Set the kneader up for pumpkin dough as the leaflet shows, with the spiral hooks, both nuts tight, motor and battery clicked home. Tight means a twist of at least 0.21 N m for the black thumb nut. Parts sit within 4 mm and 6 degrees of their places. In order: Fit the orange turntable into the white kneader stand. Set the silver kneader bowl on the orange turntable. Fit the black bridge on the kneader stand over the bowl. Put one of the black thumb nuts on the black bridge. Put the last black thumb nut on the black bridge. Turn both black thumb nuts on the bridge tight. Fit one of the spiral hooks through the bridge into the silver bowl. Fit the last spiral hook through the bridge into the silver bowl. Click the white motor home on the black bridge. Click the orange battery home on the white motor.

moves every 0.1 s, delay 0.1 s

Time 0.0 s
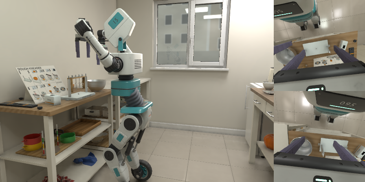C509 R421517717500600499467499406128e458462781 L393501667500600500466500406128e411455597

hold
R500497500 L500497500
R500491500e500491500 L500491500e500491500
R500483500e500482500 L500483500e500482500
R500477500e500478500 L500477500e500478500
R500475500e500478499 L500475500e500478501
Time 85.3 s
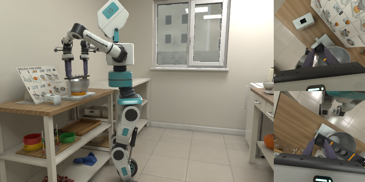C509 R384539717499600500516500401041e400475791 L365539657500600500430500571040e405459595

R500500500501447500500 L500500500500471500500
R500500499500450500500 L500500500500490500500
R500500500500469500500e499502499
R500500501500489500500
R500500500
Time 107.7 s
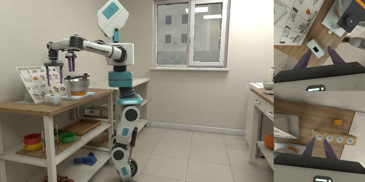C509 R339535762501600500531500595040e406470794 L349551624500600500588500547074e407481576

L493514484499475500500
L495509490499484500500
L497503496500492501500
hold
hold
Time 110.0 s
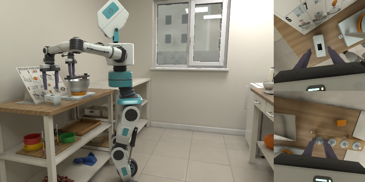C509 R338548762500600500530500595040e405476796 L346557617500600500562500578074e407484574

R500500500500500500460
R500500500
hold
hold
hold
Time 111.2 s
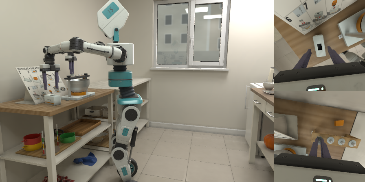C509 R338539762500600500530500595013e405473795 L346557617500600500562500578074e407484574

R501451499
R503452495
R505456489e500479487
R512467474
R518479458
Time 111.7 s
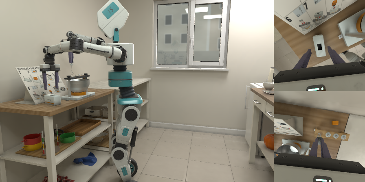C509 R339513759500600499530501595013e405463790 L346557617500600500562500578074e407484574

R523487447
R525489443500500500500
R525491442e496483479
R525491441e496482476
R526491441e494483472
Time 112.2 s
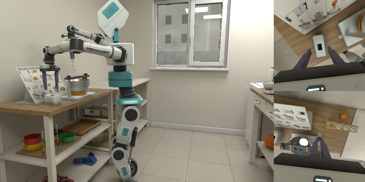C509 R351504731499600501530500595013e404455782 L346557617500600500562500578074e407484574

R525492442e494483469
R525493442
R525495441
R525497442
R523500447
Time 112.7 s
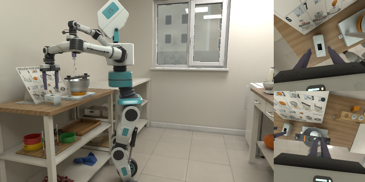C509 R365500699500600501530500595013e401446764 L346557617500600500562500578074e407484574

R516507463
R508513481
R503510494
hold
hold
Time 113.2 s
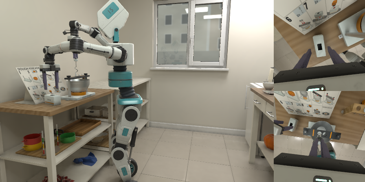C509 R373504682500600500530500595013e399444752 L346557617500600500562500578074e407484574

hold
hold
R499503501
R498506501
R499507501
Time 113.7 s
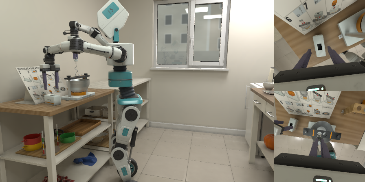C509 R372504682500600500530500595013e398444752 L346557617500600500562500578074e407484574

R500507501
R500511500
R499516500
R500522500e497504501
R500525500e496504501
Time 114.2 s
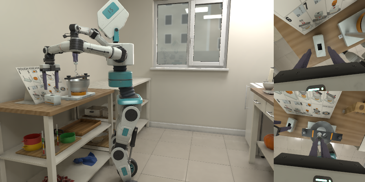C509 R372511682500600500530500595013e397446753 L346557617500600500562500578074e407484574

R500527500
R500527500
R500527500
R500526500
R500526500
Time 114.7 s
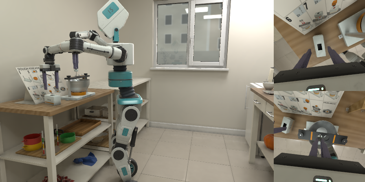C509 R372525682500600500530500595013e394449754 L346557617500600500562500578074e407484574

R500527500
R499523500
R500519500
R500510500
hold
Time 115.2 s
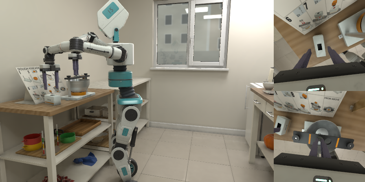C509 R372538682500600500530500595013e390454753 L346557617500600500562500578074e407484574

R500500500
hold
R500500500500500500517
hold
hold
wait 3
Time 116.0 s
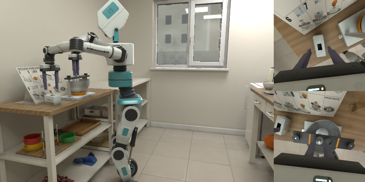C509 R372538682500600500530500595030e390454753 L346557617500600500562500578074e407484574

R500499500
R500490500
R500480502500501500500
R498476515500504500500
R494478531500508500500
R492488547500512499500e516497538
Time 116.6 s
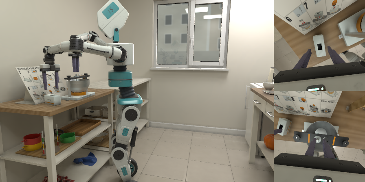C509 R371530687500600500534500594030e393452756 L346557617500600500562500578074e407484574

R491499557500514499500
R490503562501515500500
R490504563501515500500
R490504562501515500500
R490504562501516500500
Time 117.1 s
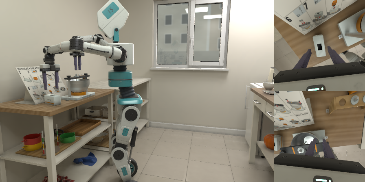C509 R366530718500600499558500582030e403455781 L346557617500600500562500578074e407484574

R489504562501516500500
R489504562501515500500
R489504562501515500500
R489504563501515500500
R489503563501516500500
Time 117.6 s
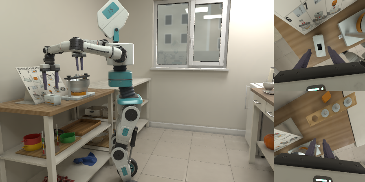C509 R361532752500600499579500561030e416468801 L346557617500600500562500578074e407484574

R489503563501516500500
R488503562501515501500
R488504562502515501500
R489504561502515500500
R490503558501514500500
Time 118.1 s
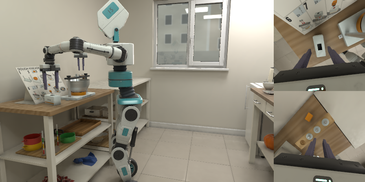C509 R355534786500600499593500536030e425479809 L346557617500600500562500578074e407484574

R492502545501511500500
R494501531501508500500
R496499515
R498499505
hold
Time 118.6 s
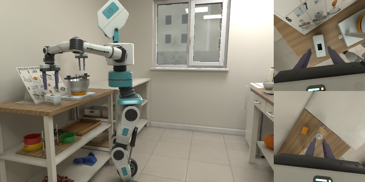C509 R353535804501600499598500521030e426481810 L346557617500600500562500578074e407484574

R499500500501500501500
hold
hold
R499508501
R499517502
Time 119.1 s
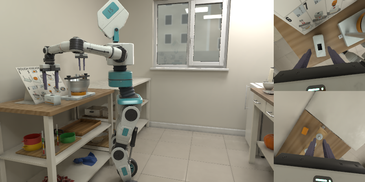C509 R352536804499600500598501521030e426481810 L346557617500600500562500578074e407484574

R499521502
R499521501e500510502
R499519501e500511502
R500516501e499506501
R500509500
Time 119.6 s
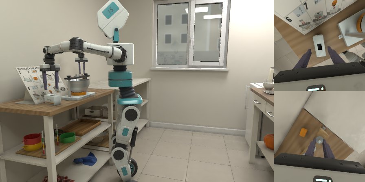C509 R352546805500600500598500521030e426486811 L346557617500600500562500578074e407484574

R500502499500500500500
hold
R500500500
hold
hold
R500500500500500500470
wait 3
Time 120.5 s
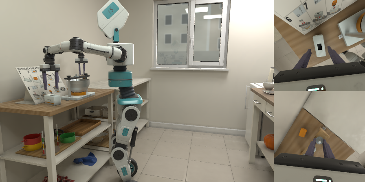C509 R352548805500600500598500521030e427486811 L346557617500600500562500578074e407484574

hold
hold
R500494500
R500484500
R500471500
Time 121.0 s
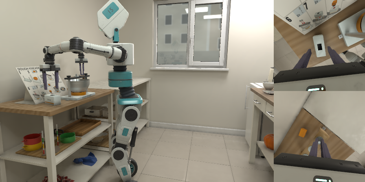C509 R352547805500600500598500521013e427486811 L346557617500600500562500578074e407484574

R500460500
R500454500
R500452500
R501452499
R501452499e493478490
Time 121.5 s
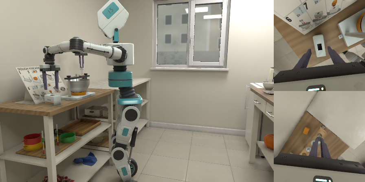C509 R352526805500600500598500521013e424480809 L346557617500600500562500578074e407484574

R502455491e493476489
R505460476e495479490
R508470460e499483492
R511483448e501487495
R513492441
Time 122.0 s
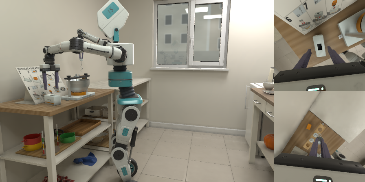C509 R354503795500600500598500521013e421469804 L346557617500600500562500578074e407484574

R513495439
R513496438
R513496438e492484486
R513496438
R513495438
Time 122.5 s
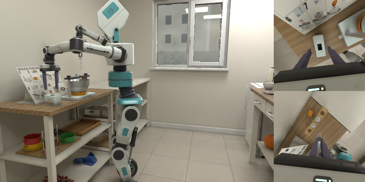C509 R361500762500600501598500521013e419462799 L346557617500600500562500578074e407484574

R513495437
R513495437
R513495437e487477468
R512495437e488476464
R512495437499500500500
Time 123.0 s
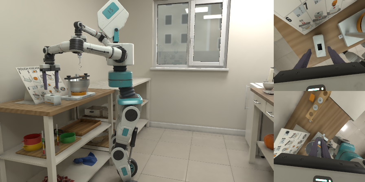C509 R368497728500600501598500521013e412451785 L346557617500600500562500578074e407484574

R513495437
R512500441
R511508446
R507516461
R503522482
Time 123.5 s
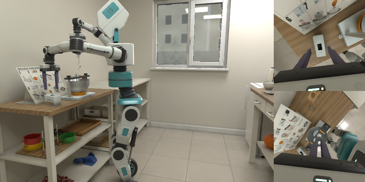C509 R375496696500600501598500521013e405441763 L346557617500600500562500578074e407484574

R500519497
R500509501
R500502501
R500500500
hold
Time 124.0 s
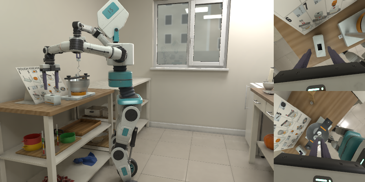C509 R376503692500600500598500521013e403443761 L346557618500600500562500578074e407484574

R499501500 L500505500
R499505501 L501513500500499500500
R499507501 L501520501
R499507500 L501525501500499500500
R500509500 L501525500499499500500
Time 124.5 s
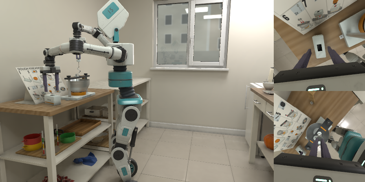C509 R375505692500600500598500521013e402443762 L346562618500600500561500579074e407486574

R500514500 L500522500
R500519500 L500518500
R500524501 L500517500
R500526500e496504500 L500512500
R500527500 L500506500
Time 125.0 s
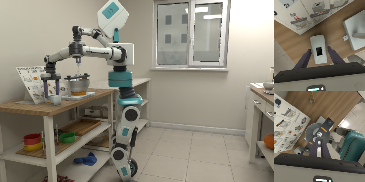C509 R375514692500600500598500521013e400446763 L346574618500600499561501580074e406491575

R500527500
R500527500
R500527500
R500526500
R500524500
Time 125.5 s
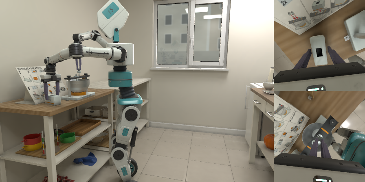C509 R375529692500600500598500522013e397449763 L346575618500600499561501580074e406492575

R500521500
R500515500
R499507499
hold
hold
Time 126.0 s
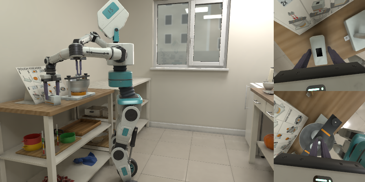C509 R376538692500600500598500522013e394452762 L346575618500600499561501580074e406492575

R499501498500500500500
hold
R499501499 L499501501
hold
L499500500
hold
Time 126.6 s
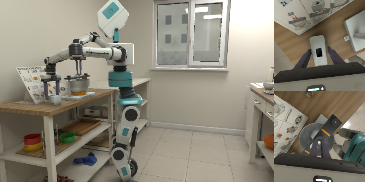C509 R376538692500600500598500522013e394452762 L346575618500600499561501580074e406492575

hold
R499501499500500500512 L500500500500500500460
L500501500500500500460
L499501499500500500460
hold
L500500500
L500500500500500500460
R500500499 L500500500500500500490
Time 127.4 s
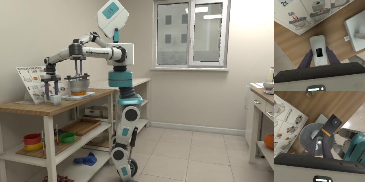C509 R375539692500600500598500522025e394452762 L346575618500600499561501580056e406492575

L500500500500500500490
R500497500 L500498500500500500490
R500488500 L500489501
R500476500 L501475503500501500500
R500463502 L504458511500505500500e502477502
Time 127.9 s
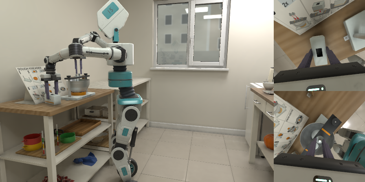C509 R375535692500600500598500522025e395452762 L346573618500600499561501579056e406491575

R499457505500501500500 L508446519500509500500
R492463519500502500500 L509440524500512500500
R484475535500503500500 L510439526500513500500
R476490549500504500500 L510439527500513500500
R473502557500504500500e511513536 L511440528500514500500
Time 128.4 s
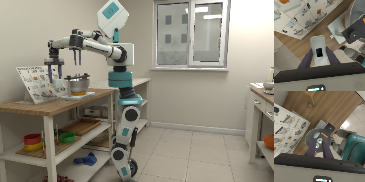C509 R370517703500600500598500518025e401449769 L351543629500600499575501566056e406478578

R473510559500504500500 L512443531501516500500
R472513558501504500500 L514451536500518500500
R472516558501504500500 L518470546500523500500
R472517557501504501500 L522490557500528500500
R472517557501505501500 L525499561500531500500e489495534
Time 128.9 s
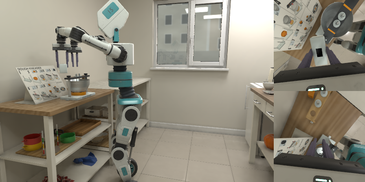C509 R355524735501600499599500511025e406459787 L359520650500600500594500535056e404466589

R472516557501505500500 L525500561500531500500e489495539
R472516557500504500500 L524499559501530500500e490497540
R471516557500504501500 L522500556501528500500e492499540
R471516557501504501500e497518506 L517500544500522500500e495500534
R472517556501504501500 L512500529500515500500e498501524
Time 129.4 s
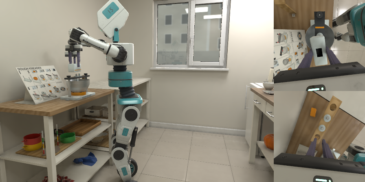C509 R340533766501600499600499502025e409468796 L372521682499600500598501479056e399465610

R473524553501504501500 L506499514501507500500e499500511
R474531549501504501500 L502498504501502500500e500500503
R478541540501503501500
R483549530501502501500
R488542520501502502500
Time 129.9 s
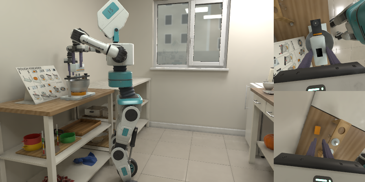C509 R327550793501600499600499495025e402478795 L374521687499600500595501469056e398465617

R492528512
R495513504
R497504500
R499500499500500500500
hold
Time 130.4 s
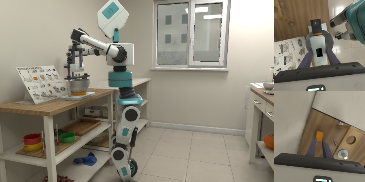C509 R325561798500600500600500494025e399484793 L374521687499600500595501469056e398465617

hold
L500504500
L500508501499500500500
L500508501
L500505501
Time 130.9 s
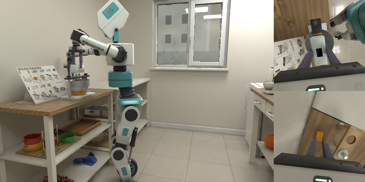C509 R325561797500600500600500494025e399484793 L374524688499600499595500470056e398466617

L500505500
L500507499
L500508500
L501508500
L501508500
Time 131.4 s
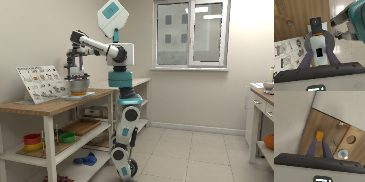C509 R325561798500600500600500494025e399484793 L374528688499600499595500470056e397468617

L500507500
L500503500
L500500499
hold
hold
L500503499
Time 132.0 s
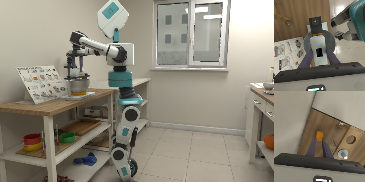C509 R325561798500600500600500494025e399484793 L374531688499600500595501469056e396469616

L500507499
L500511499
L500515499
L500519499
L500522499
hold
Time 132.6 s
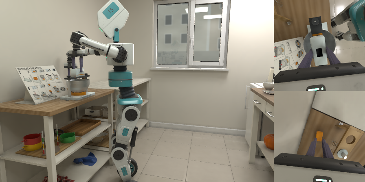C509 R325560798500600500600500494025e399484793 L374531688499600500595501470056e396470616

hold
R498501500500500500531
hold
hold
hold
hold
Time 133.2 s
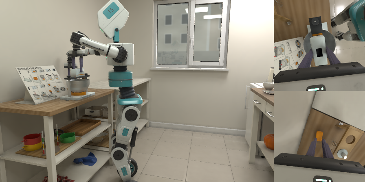C509 R325560797500600500600500494033e399484793 L374531688499600500595501470056e396470616

hold
R498502501
R497509502 L500519499
R497517503 L500514499
R497523503 L500509499
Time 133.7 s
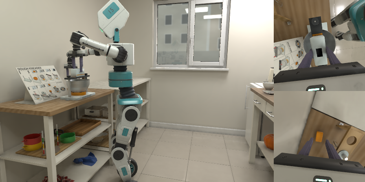C509 R325563798500600500600500494056e399485793 L374531688499600500595501470056e396470616

R498525503500501500500 L500504499
R498523502500501500500 L500500499
R499520501 L500496499
R500517500
R500515500
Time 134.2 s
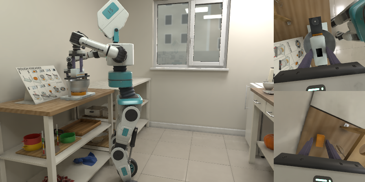C509 R324575799500600500600500493056e397491792 L374531688499600500595501470056e396470616

R500509499
hold
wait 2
R500500500500500500460 L500497499500500500512
R500500500500500500460
R500500500500500500460
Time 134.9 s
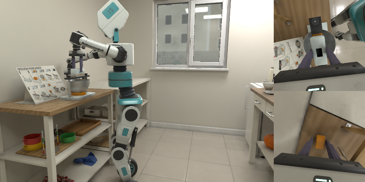C509 R324578799500600500600500493056e396492792 L374531688499600500595501470056e396470616

hold
R500500500500500500460
R500500500500500500490
R500499500500500500490 L500499500
R500490500500500500490 L500491500
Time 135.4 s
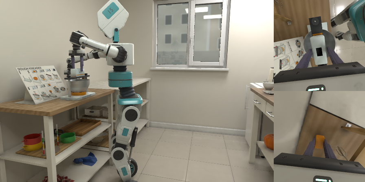C509 R324578799500600500600500493035e396492791 L374530687499600500595501470068e396469616

R501477499500499500500 L501482499
R503461494500496500500 L503473493
R505449490500493500500e509474505 L505469483
R506441487500490500500 L509479466
R508439485500489499500 L512493451e510496453
